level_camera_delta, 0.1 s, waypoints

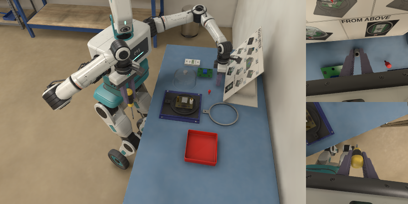R -140 768 712, 0 100 0, -67 1 -74, 29. L 355 1036 1069, 0 100 0, -20 0 -98, 17. Base. Camera 1057, -4 75 67, 100 5 0

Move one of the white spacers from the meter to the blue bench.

R500500500500499500471 L500500500500500500524 B500500500
